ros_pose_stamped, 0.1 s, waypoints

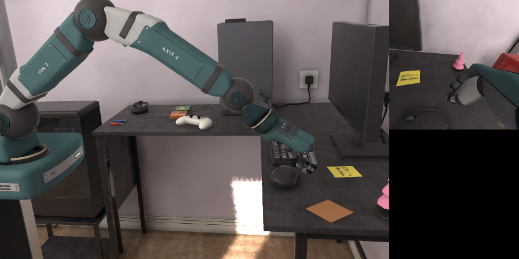R 777 18 825, 24 39 -89, 84 -55 -1, 2, tips 16 36 125, 21 51 126, 4 54 126. Camera 667 -804 1175, -17 94 -30, 99 16 -5
pose: {position: {x: 0.7773, y: 0.0175, z: 0.8247}, orientation: {x: -0.855, y: -0.461, z: -0.205, w: 0.118}}
gripper: {position: 0.0018}
thumb: {thumb_x: 0.0155, thumb_y: 0.0360, thumb_z: 0.1245}
index: {index_x: 0.0213, index_y: 0.0514, index_z: 0.1257}
middle: {middle_x: 0.0044, middle_y: 0.0543, middle_z: 0.1256}

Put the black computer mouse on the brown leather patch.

pose: {position: {x: 0.7626, y: 0.0456, z: 0.8347}, orientation: {x: -0.839, y: -0.506, z: -0.161, w: 0.117}}
gripper: {position: 0.0676}
thumb: {thumb_x: 0.0154, thumb_y: -0.0005, thumb_z: 0.1246}
index: {index_x: 0.0213, index_y: 0.0901, index_z: 0.1261}
middle: {middle_x: 0.0043, middle_y: 0.0906, middle_z: 0.1256}
